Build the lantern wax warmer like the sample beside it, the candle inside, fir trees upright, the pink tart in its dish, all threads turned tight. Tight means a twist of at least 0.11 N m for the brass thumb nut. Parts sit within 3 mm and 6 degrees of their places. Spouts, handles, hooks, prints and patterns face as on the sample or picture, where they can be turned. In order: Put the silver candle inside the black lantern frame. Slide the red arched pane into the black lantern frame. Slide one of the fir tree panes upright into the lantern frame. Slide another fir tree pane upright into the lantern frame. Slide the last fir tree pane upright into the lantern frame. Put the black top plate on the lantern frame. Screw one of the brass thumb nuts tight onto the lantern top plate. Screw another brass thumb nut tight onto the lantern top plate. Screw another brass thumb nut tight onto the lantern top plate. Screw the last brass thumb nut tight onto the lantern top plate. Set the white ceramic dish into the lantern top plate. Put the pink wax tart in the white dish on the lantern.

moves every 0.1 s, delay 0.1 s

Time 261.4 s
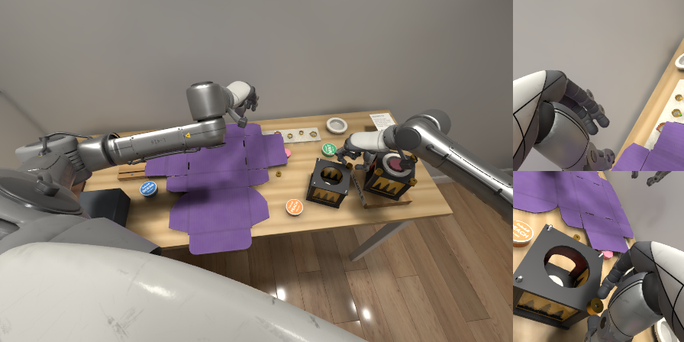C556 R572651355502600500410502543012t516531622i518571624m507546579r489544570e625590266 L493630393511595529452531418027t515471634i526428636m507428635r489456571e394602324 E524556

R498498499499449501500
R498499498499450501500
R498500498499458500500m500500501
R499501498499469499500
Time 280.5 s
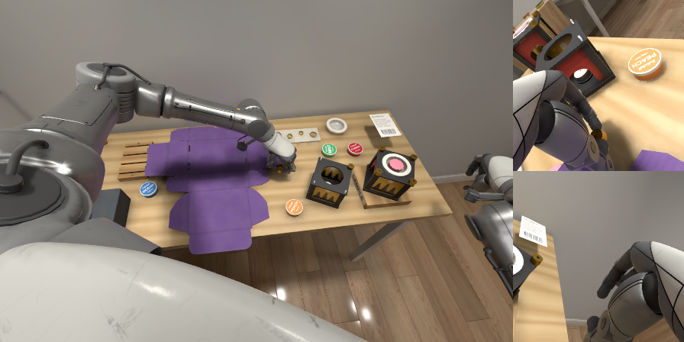C556 R633630327518595525539470587014t516529622i518572624m507547580r489543571e621619209 L520668364500600500406500533004t517464622i518435623m507452569r489455561e422579352 E524556

L508490490500481500500t500492497
L508490491500481499500t500492497
L508489491500480499500t500492497
L507488491500480500500t500492497
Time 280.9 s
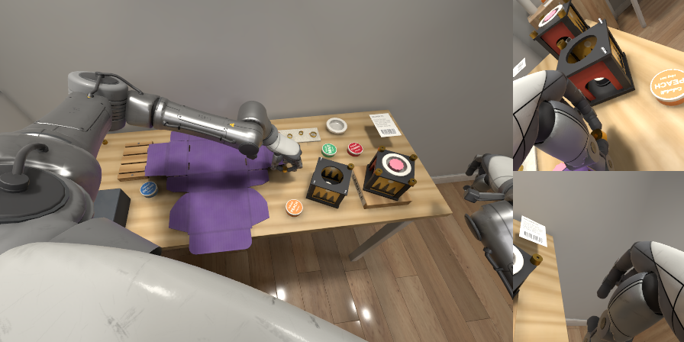C556 R633630327518595525539470587014t516529622i518572624m507547580r489543571e621619209 L523663360499600500400499505004t517464622i518435623m507452568r489454560e417584349 E524556

L508487491501481500500t500492497
L508486491501481499500t500492497
L508485491500480499500t500492497
L508485491500480500500t500492497
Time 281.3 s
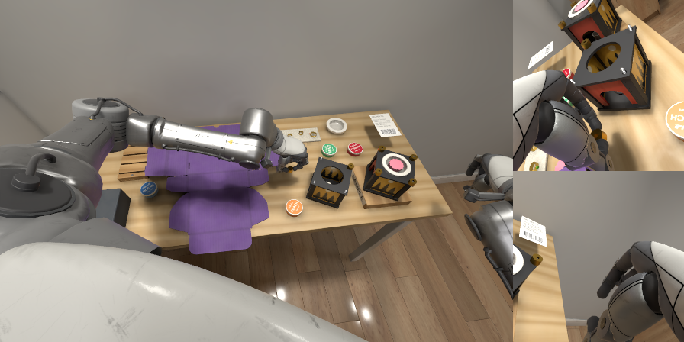C556 R633630327518595525539470587014t516529622i518572624m507547580r489543571e621619209 L527658356500600500403500475004t517464622i518435623m507452568r489454560e415595343 E524556

L508486490500481500500t500492497
L508485490501481500500t500492497
L508486490501481500500t500492497
L508487491500481501500t500492497e522514497
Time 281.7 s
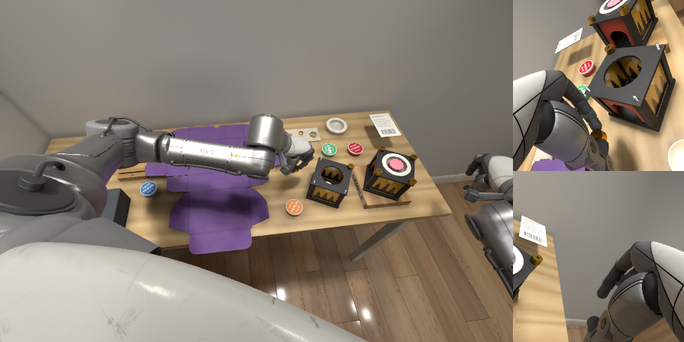C556 R633630327518595525539470587014t516529622i518572624m507547580r489543571e621619209 L531650352501600500417501444004t517464622i518435623m507452568r489454560e421606337 E524556

L508489491500481501500t500492497e525513498
L508490491500481501500t500492497i502508496e526514496
L508492491500481500500t500492497e528515494
L508495491500481501500t500491498
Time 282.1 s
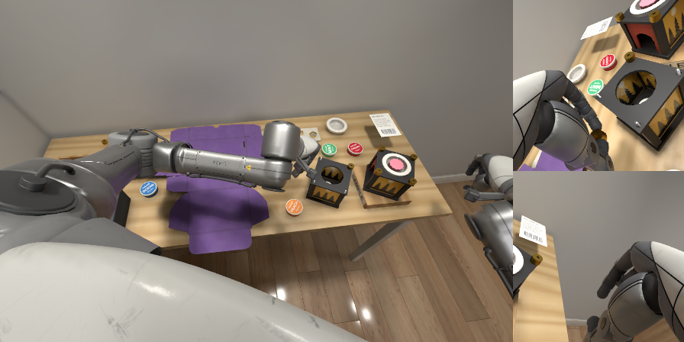C556 R633630327518595525539470587014t516529622i518572624m507547580r489543571e621619209 L534646349500600500434500425004t517464622i519435623m507452568r489454560e429610336 E524556

L507499491500481501500t500491498i501508497
L507502491501481501500t500491498
L507504492501481501500t500491497
L507505492500482501500t500492497
